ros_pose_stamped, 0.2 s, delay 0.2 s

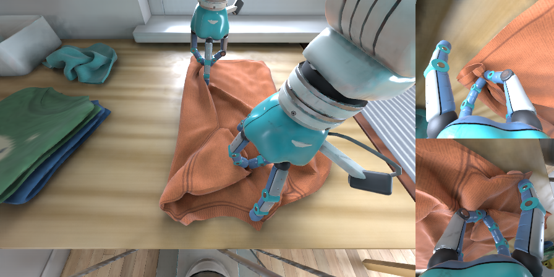R 251 -65 14, -1 22 -98, 0 98 22, 0, tips 0 -7 120, 75 0 122, 0 5 118, -75 0 122. L 548 3 18, 10 9 -99, -1 -100 -9, 0, tips 0 8 121, 75 0 122, 0 -5 118, -76 0 121. Base. Head 0 56. Camera 148 0 239, 56 0 -83, 0 -100 0
right_pose: {position: {x: 0.2510, y: -0.0649, z: 0.0141}, orientation: {x: 0.001, y: -0.994, z: -0.110, w: 0.005}}
right_gripper: {position: 0.0000}
right_thumb: {thumb_x: 0.0000, thumb_y: -0.0066, thumb_z: 0.1205}
right_index: {index_x: 0.0749, index_y: 0.0000, index_z: 0.1218}
right_middle: {middle_x: 0.0000, middle_y: 0.0053, middle_z: 0.1184}
right_ring: {ring_x: -0.0749, ring_y: 0.0000, ring_z: 0.1217}
left_pose: {position: {x: 0.5483, y: 0.0034, z: 0.0177}, orientation: {x: -0.998, y: 0.008, z: -0.047, w: 0.046}}
left_gripper: {position: 0.0000}
left_thumb: {thumb_x: 0.0000, thumb_y: 0.0080, thumb_z: 0.1208}
left_index: {index_x: 0.0752, index_y: 0.0000, index_z: 0.1218}
left_middle: {middle_x: 0.0000, middle_y: -0.0047, middle_z: 0.1184}
left_ring: {ring_x: -0.0765, ring_y: 0.0000, ring_z: 0.1214}
base: {forward: 0.0000, left: 0.0000, turn_left: 0.000}
head: {pan: 0.002, tilt: 0.977}

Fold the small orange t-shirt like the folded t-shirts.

right_pose: {position: {x: 0.2466, y: -0.0447, z: 0.0144}, orientation: {x: -0.036, y: -0.993, z: -0.110, w: 0.002}}
right_thumb: {thumb_x: 0.0000, thumb_y: 0.0171, thumb_z: 0.1008}
right_middle: {middle_x: 0.0000, middle_y: -0.0256, middle_z: 0.0891}
right_ring: {ring_x: -0.0758, ring_y: 0.0000, ring_z: 0.1217}
left_pose: {position: {x: 0.5495, y: 0.0038, z: 0.0161}, orientation: {x: -0.997, y: 0.047, z: -0.053, w: 0.044}}
left_thumb: {thumb_x: 0.0000, thumb_y: -0.0165, thumb_z: 0.1005}
left_index: {index_x: 0.0759, index_y: 0.0000, index_z: 0.1217}
left_middle: {middle_x: 0.0000, middle_y: 0.0256, middle_z: 0.0898}
left_ring: {ring_x: -0.0756, ring_y: 0.0000, ring_z: 0.1214}
